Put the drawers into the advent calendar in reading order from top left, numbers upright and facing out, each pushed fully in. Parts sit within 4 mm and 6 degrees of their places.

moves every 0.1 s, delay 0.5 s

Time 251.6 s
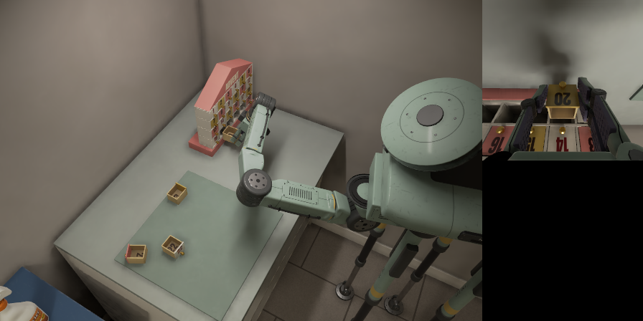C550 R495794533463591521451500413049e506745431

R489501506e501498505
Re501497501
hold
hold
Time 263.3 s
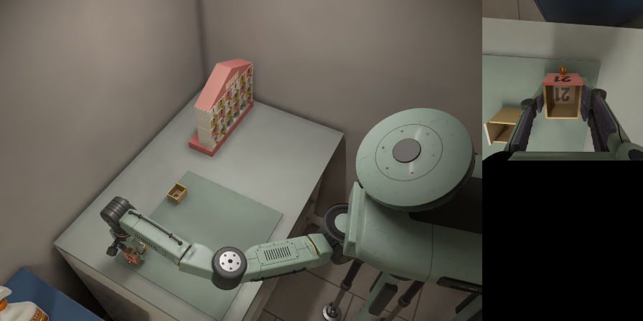C550 R406802407500600500406500535049e487755370

R496510503500492500500e499501504
R496508502e499501504
hold
hold
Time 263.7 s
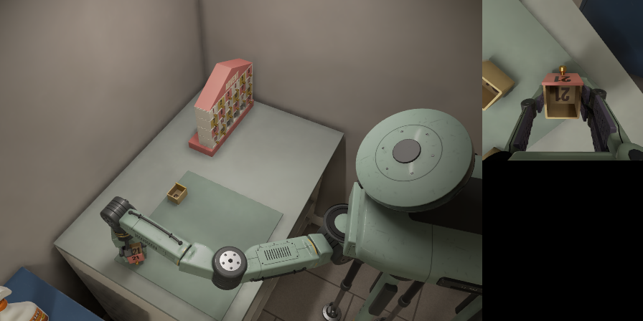C550 R406802407500600500406500467049e487754370

hold
hold
hold
R500500501
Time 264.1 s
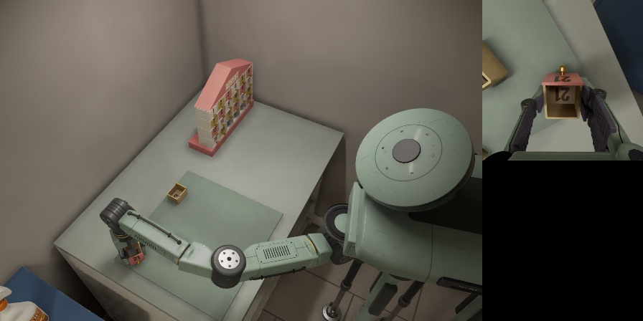C550 R405805408500600500410500456049e486755371

hold
hold
hold
R500500500500500500515
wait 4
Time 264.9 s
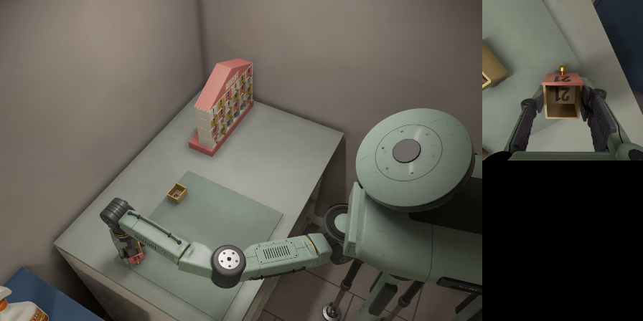C550 R405805408500600500410500456049e486755371

hold
R501500499502500501500
R501498498506500503500
R502497495510500505500
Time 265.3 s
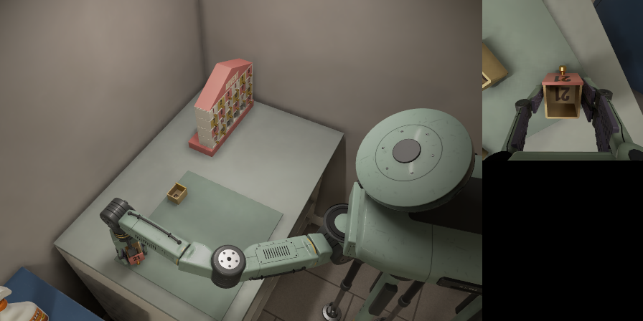C550 R405805408500600500410500456064e486755371

R503497493513500506500
R504496492515500507500
R503496493516500508500
R503497493516500508500e519516465
R504499493516500507500e520518468
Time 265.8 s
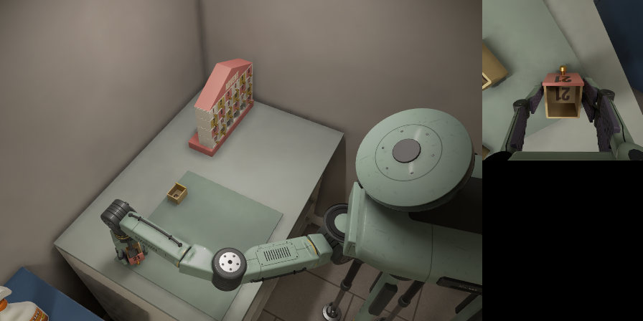C550 R405804408497600505410500456064e489757365

R504500492516500507500
R504501492516500508500
R503501493514500507500
R502501495512500505500
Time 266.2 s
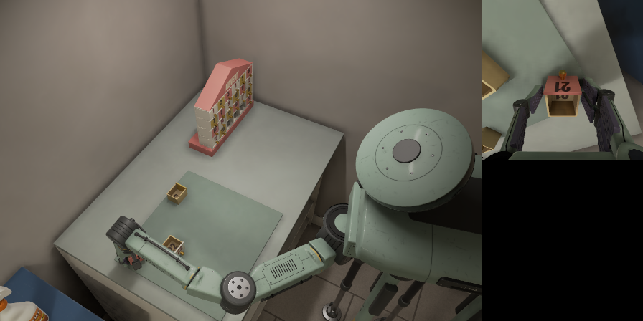C550 R406803405488596524410499456064e494761353

R501500497508500504500
R501500498
hold
R500500500
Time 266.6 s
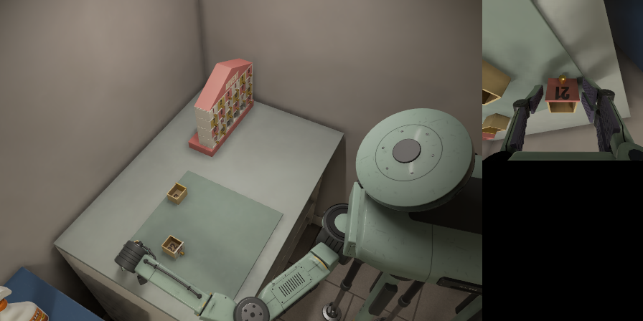C550 R408803402478586545410500456064e503770340

hold
R500500500500501500476
hold
hold
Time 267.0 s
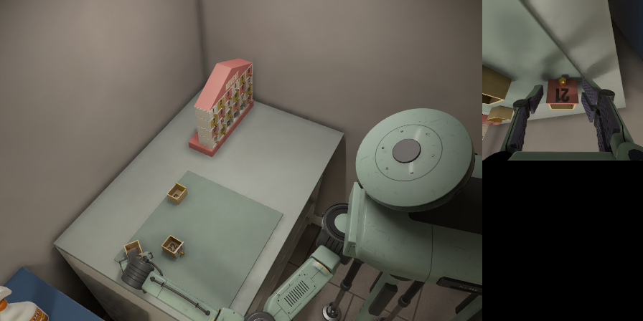C550 R409803400472579555410500456064e507777335

hold
hold
hold
hold
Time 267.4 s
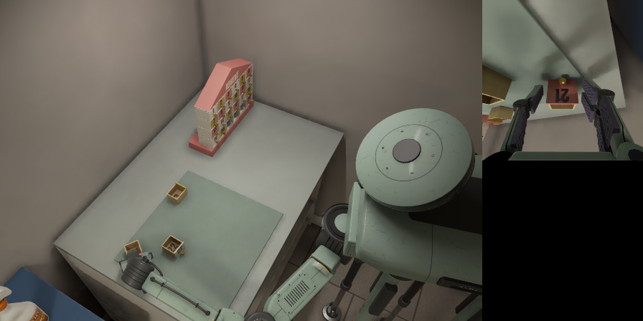C550 R409803400473579555410500456062e507777335

hold
R500493500
R500480501
R504468506500499500500e498479500
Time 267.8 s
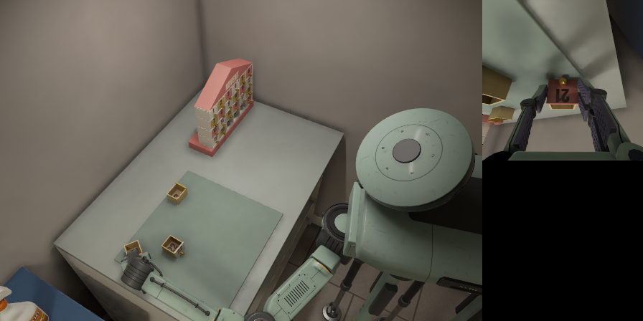C550 R409803400473579555410500456049e507777335

R511462516500498500500
R519468527500497500500
R525483537500496500500
R529497543501495500500e505494495
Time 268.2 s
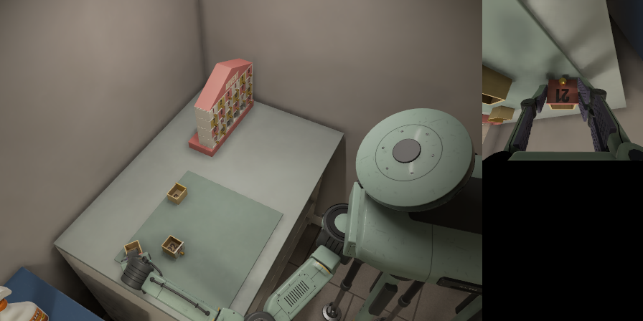C550 R409801400473579555410500456049e507775336

R531502545501495499500e503493497
R531502545501495499500e501492500
R530502544501495500500
R531503545500495500500
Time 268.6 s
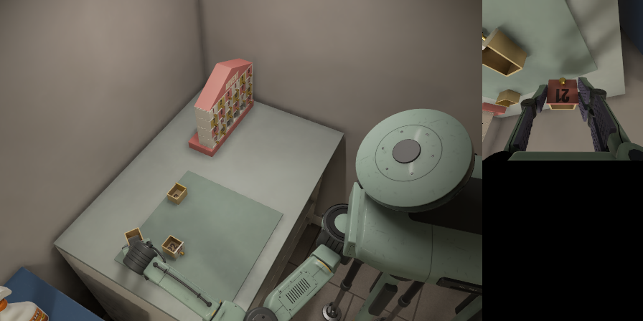C550 R414787408471579554412499453049e508768335

R532500546500495500500e492485509
R532502546500495500500e489484513
R531503545501494500500e488484515
R531503545501494499500e485485520
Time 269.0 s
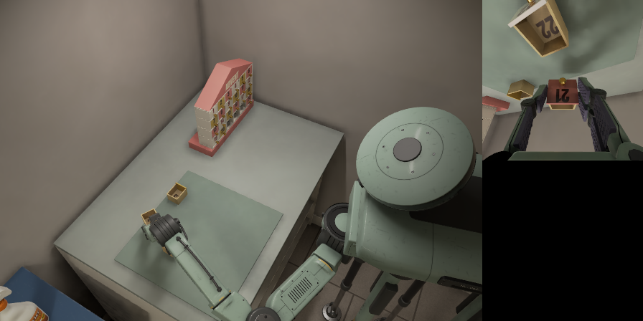C550 R427788427467579551416500446049e508765334

R531501545500495499500e483483524
R531502545500495500500e481484530
R530503545500495500500e481483533
R531502545500495500500
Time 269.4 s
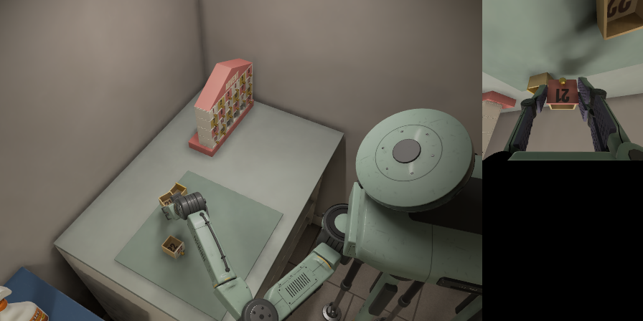C550 R441788446462579548421499439049e504759339

R531501544500495500500
R530502544501494500500e483485546
R531503545501494500500e485484550
R531502545500495500500
